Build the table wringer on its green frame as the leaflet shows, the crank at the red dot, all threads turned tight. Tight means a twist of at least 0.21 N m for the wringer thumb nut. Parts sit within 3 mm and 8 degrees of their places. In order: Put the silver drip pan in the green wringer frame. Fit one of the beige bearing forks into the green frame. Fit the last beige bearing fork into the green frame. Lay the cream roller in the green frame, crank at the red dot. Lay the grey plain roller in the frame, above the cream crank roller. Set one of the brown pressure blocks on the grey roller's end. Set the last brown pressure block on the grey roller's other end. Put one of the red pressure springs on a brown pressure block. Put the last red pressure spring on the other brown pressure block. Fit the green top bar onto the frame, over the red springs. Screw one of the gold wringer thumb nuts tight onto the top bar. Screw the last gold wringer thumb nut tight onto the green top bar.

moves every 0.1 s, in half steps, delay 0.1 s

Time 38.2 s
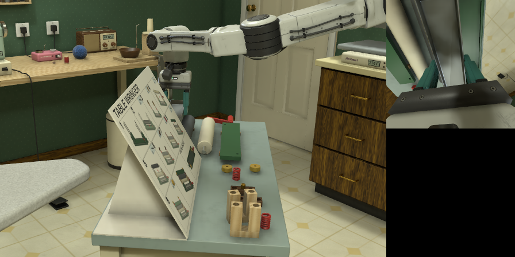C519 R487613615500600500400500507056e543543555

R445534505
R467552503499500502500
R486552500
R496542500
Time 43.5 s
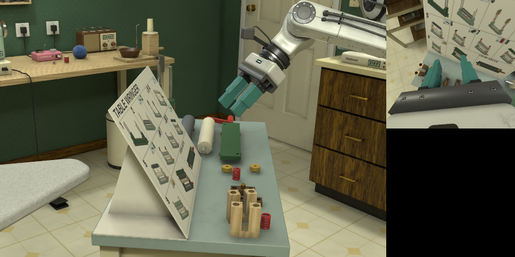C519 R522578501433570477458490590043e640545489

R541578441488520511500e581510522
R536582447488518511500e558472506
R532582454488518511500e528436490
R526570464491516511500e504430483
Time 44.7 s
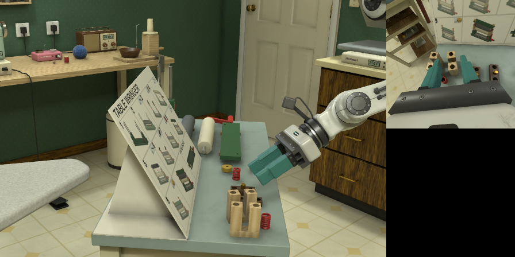C519 R535606483419557484481501598043e656535490

R481544497503502499500
R476552496
R474552495
R476544496
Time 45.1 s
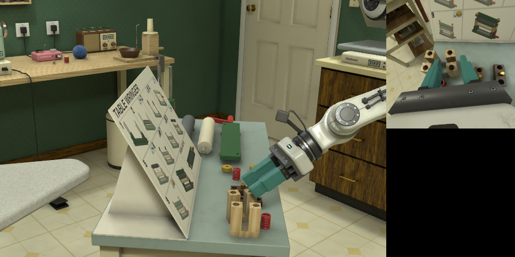C519 R531615482419557485482500598043e649537489

R480532494
R483520496
R491510499
hold
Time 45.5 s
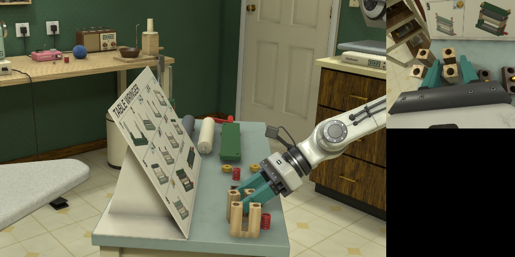C519 R526622481419557485482499598043e642542489

hold
R501498498500500500469
hold
hold
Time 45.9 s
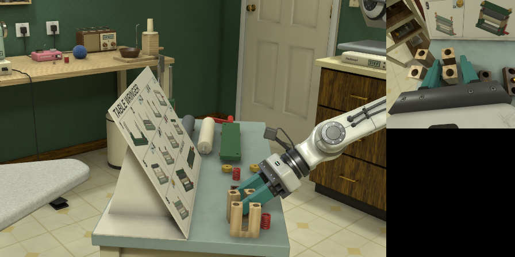C519 R526622481419557485482499598043e642542489

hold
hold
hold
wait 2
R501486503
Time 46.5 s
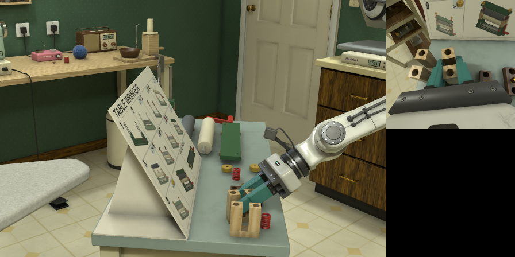C519 R526622481419557485482499598028e642542489

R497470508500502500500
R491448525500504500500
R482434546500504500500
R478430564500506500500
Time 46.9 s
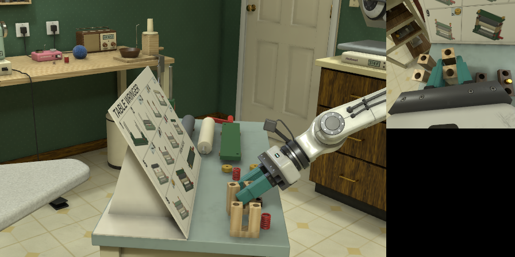C519 R525614484419557487484500599029e643537488

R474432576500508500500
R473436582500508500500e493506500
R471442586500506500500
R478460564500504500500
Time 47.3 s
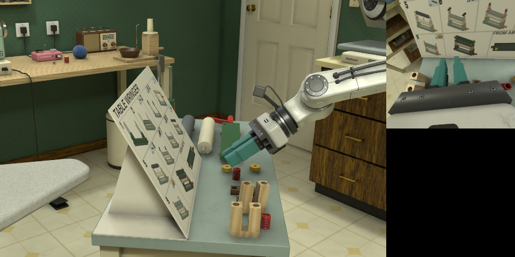C519 R520602498419558490488500599013e643536488

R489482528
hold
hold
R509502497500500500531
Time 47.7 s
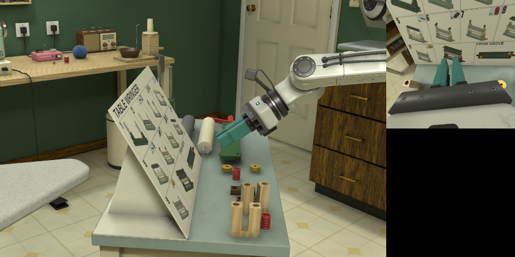C519 R517597507419558492489500599012e640538488

R521506490500498500500
R540512478
R556516469500496500500
R570520462499494497500e567488510
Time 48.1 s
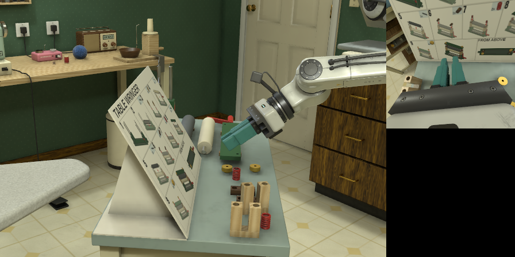C519 R521598504419558491489500599016e645537488

R575524461499494497500e570488514
R573526461501496498500e560484515
R562526466500496500500e549484513
R542522475e532490509
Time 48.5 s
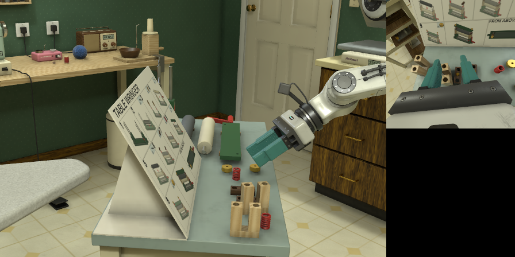C519 R537603496420559488485500599043e659535491

R524514485500498500500e516496505
R512508493e506496502
R504502498e500498500
hold
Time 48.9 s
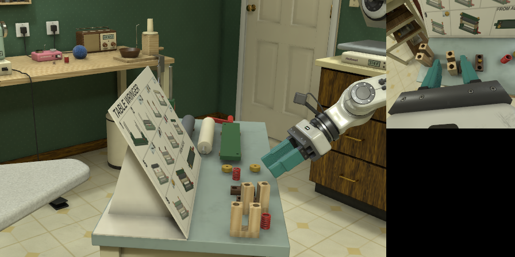C519 R543607493420559486483500599043e663533492

hold
hold
hold
R494512498
R488526497
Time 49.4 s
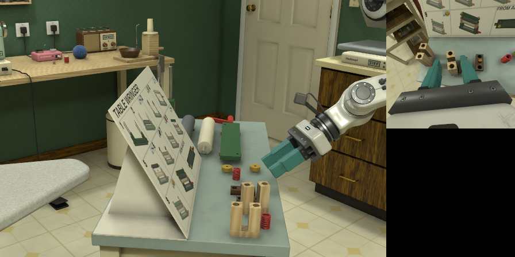C519 R543607492420559486483500599043e663533492

R481542497501500498500
R476552496e471546500
R474552495
R477542495
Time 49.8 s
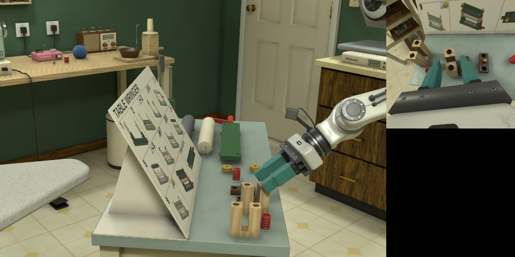C519 R539616492421559487483500599043e658540492

R481530497
R485520497
R491510499
hold
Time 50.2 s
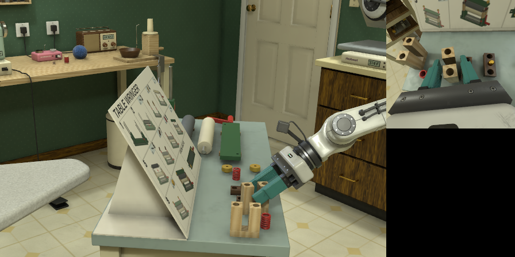C519 R535622491421559487483500599043e653546492

hold
R501500498500500500469
hold
hold
hold
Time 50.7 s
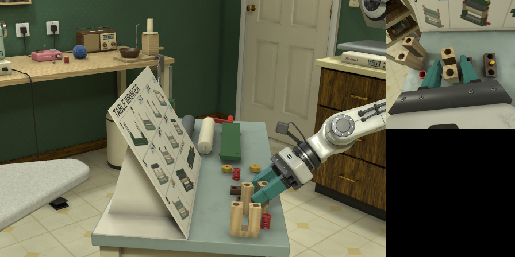C519 R535623491421559487483500599043e653546492

hold
hold
hold
hold
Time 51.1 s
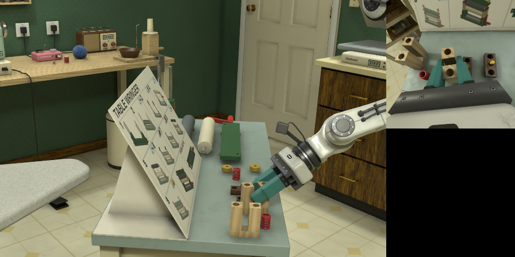C519 R535623491421559487483500599028e653546492

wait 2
R499484502
R497466508
R487444527500502500500
R476428549500506500500e499482494
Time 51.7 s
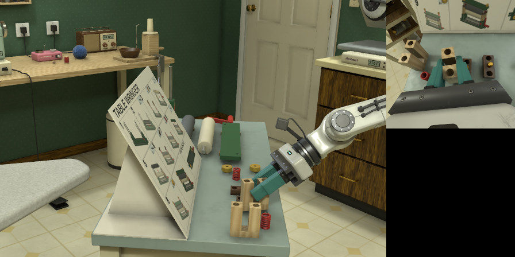C519 R534619491421559486483500599028e653544491

R466424566500508500500e487490494
R463428576500508500500e476496494
R460434584500506500500e464504493
R459438585499506502500e457508493
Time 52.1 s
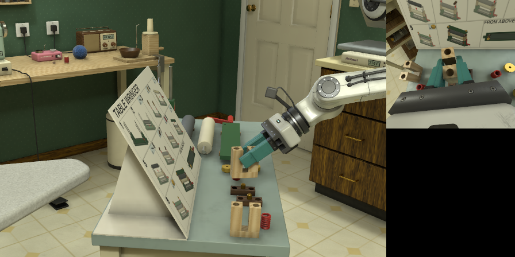C519 R528604504420560490488500599028e651541490

R458442587499508502500e447510494
R457444589500508500500e435510494
R455448592502508501500e424510496
R455450592502508501500e413508501
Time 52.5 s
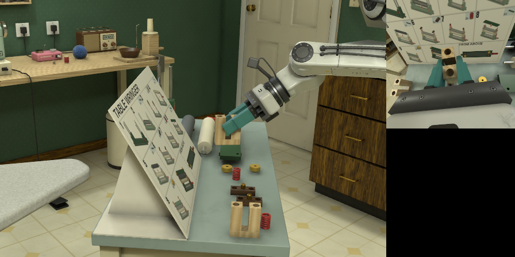C519 R519591523420559494493500600028e639543489

R455452592500508500500
R455454592499508502500
R453454591499506502500
R453454591500506500500
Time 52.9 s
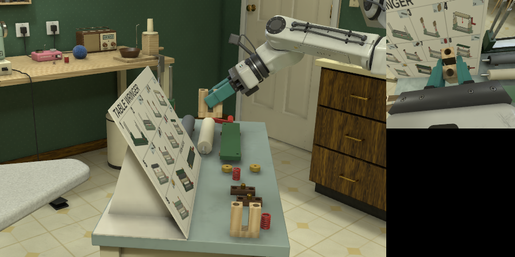C519 R509581542419559499499500600028e620543489

R452454593500508500500e392490527
R448454591502508501500
R449456586502508501500
R452458578499506502500
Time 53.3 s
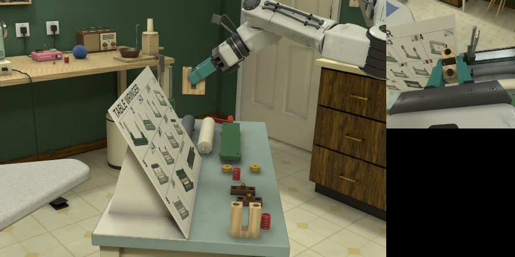C519 R497570564419559504505500600028e591539496

R463468557499504502500
R477478535500504500500
R490488515
R497496505
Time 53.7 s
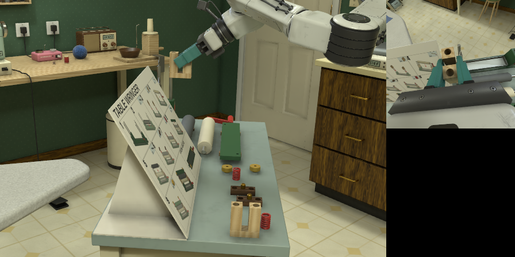C519 R490565575419559506508500600028e582536501

hold
hold
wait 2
R501502498
hold
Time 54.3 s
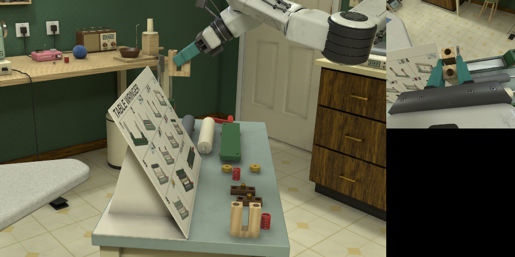C519 R490564575419559507508500600028e581536501

hold
hold
R487498506
R474500511
R455502518
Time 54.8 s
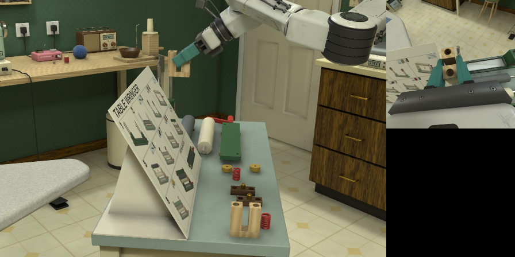C519 R489564575419559507508500600028e580536502

R440502526
R434502529
R438504526
R456516519
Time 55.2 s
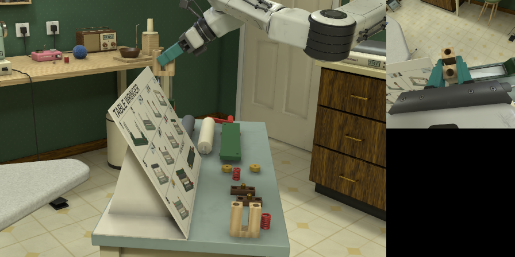C519 R477565580420559507508500600028e571536508

R476530511
R491532503
R497528501
R501522498
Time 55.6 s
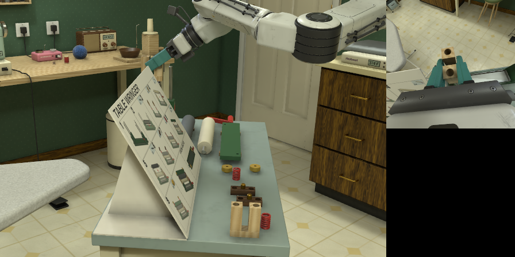C519 R470571583420559507508500600028e567538512

R503516499
R502508501
R500502500
hold
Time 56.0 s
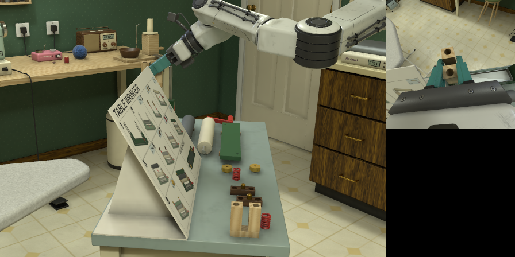C519 R470574583419559507508500600028e568541513

hold
R500512500
R500526500
R502548501
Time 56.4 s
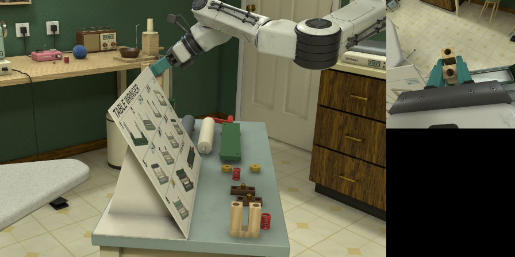C519 R470576583420559507508500600028e568541513

R502566501
R500578500
R500576500
R502564501
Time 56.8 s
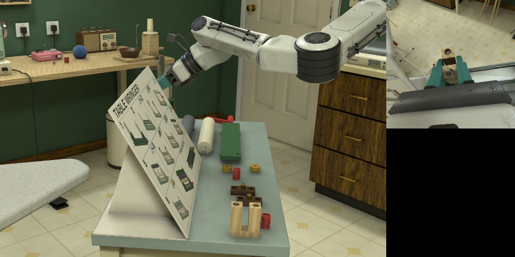C519 R470590583419559507508500600028e569549514

R502552501
R501536498e506524509
R500522500498500499513e506518506
R500510500e502508504
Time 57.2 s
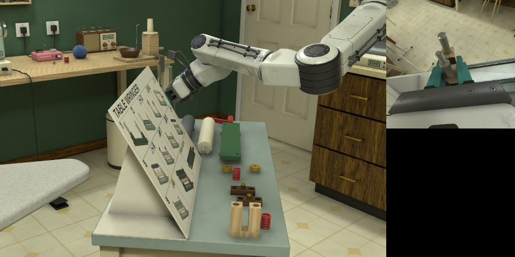C519 R470601583420559506508500600028e571555516

Re500502500
hold
hold
hold
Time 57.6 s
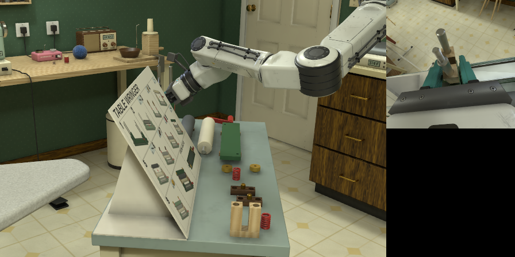C519 R470602583420559506508501600040e571557516

hold
hold
R513490499
R528480497
R549468494
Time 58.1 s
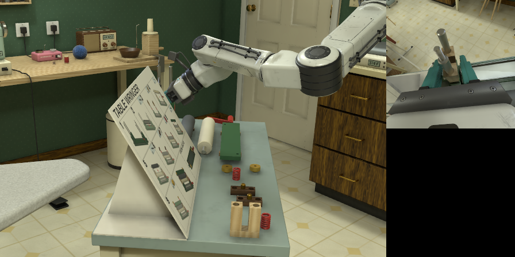C519 R472600583420559506508501600041e572556516

R565460488
R581458474
R590464461502500501503
R593470448
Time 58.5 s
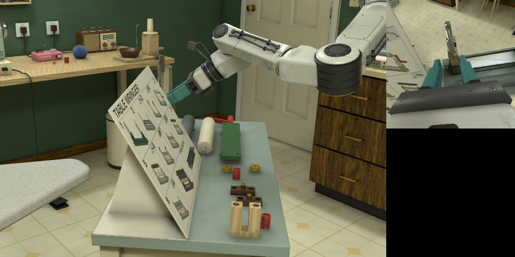C519 R487592579420559506508501600041e580554508

R591474440e595486445
R588478433
R583482430500500500500
R570488433
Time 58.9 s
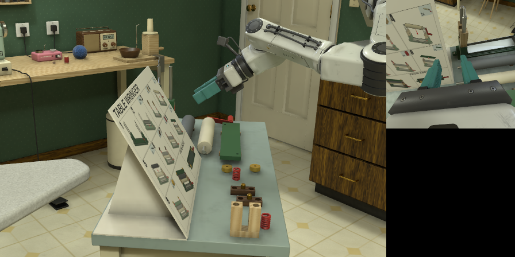C519 R508586564419558507508500600044e606549493

R557494442
R539496454500500500500e570482484
R528498464e554486490
R532500454
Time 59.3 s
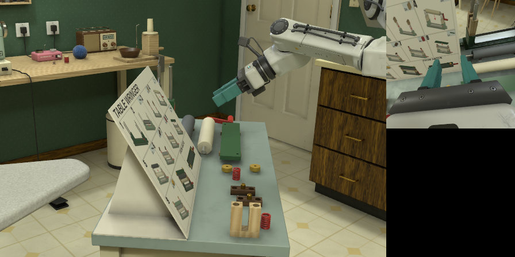C519 R517585555419558507508500600044e619544489

R542500435
R550502416
R549508406499500502500
R548512400e594432502
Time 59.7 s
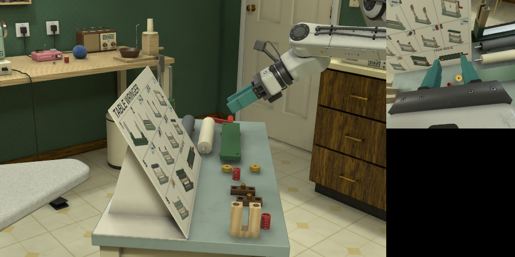C519 R526586540419558506508500600044e636535487

R545514398502500501500e574426507
R539516396
R532520395
R527522396
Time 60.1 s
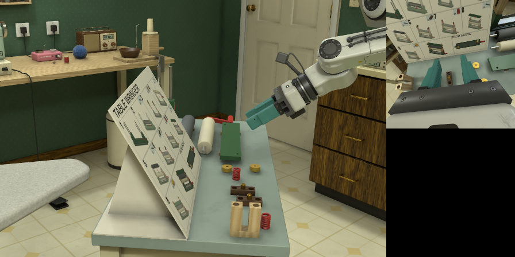C519 R535589518418557507508500600044e652519488

R523522395
R516526394499500502500
R512530393
R504534395
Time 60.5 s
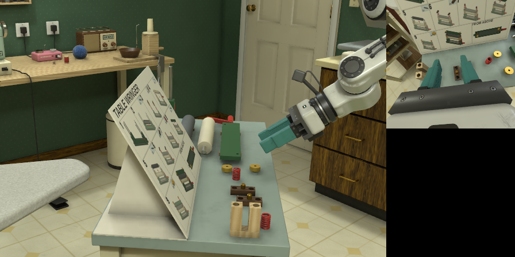C519 R540595495418557506508500600044e648503488

R495536397
R485540405502500501500
R479538415
R476532437
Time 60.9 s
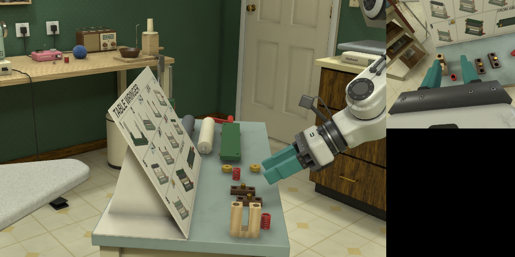C519 R539603473418556507509499600044e637503487

R482520462
R489510483
hold
hold
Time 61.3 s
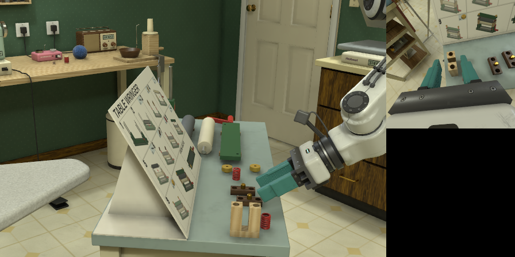C519 R535607466418556507508500600044e630509486

hold
hold
R494512501
R489524502
R482540502499500502500
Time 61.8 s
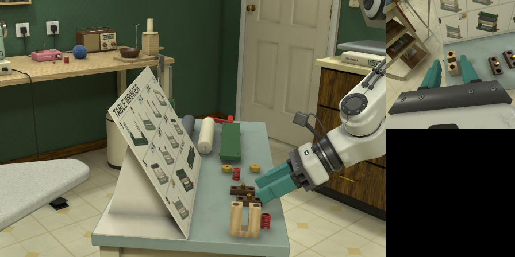C519 R534609466418556507508500600044e630509486

R476548501
R475550503
R475542503498500499500
R480530501
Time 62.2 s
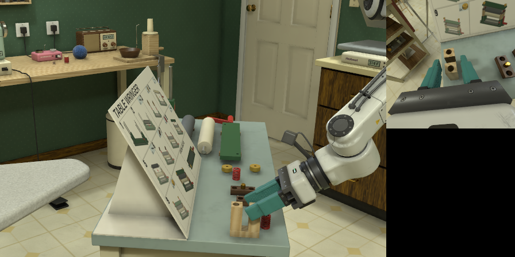C519 R530618467417556507508500600044e626519485

R483520504
R493508500
R497502501
hold
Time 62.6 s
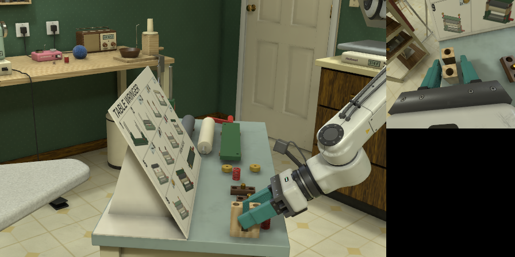C519 R527622467417556507508501600044e622524486

R500500500500500500468
hold
hold
hold
hold
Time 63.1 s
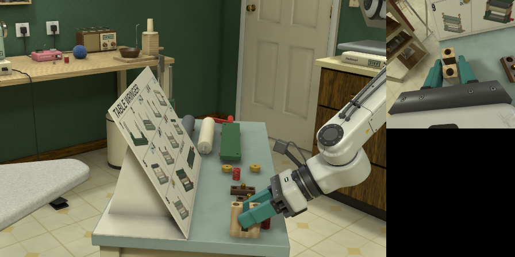C519 R527622467417556506508501600032e622524486

hold
hold
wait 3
R498484503
R493468510
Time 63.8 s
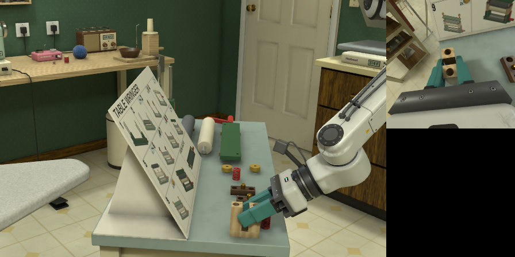C519 R527622467417556507508501600028e622524486

R478454534
R463448557
R457446577
R458448587
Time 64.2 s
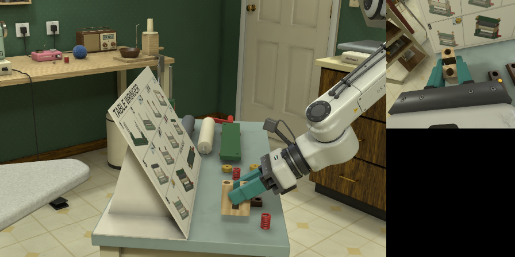C519 R521612476417556506508501600028e622517486

R461450594
R464454596
R467456598
R469458599
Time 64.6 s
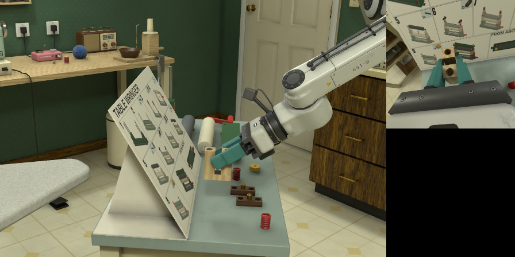C519 R512601498417556506508501600028e623513486

R471460600e501532498
R472462601e494540498
R474462602502500501500
R475464605
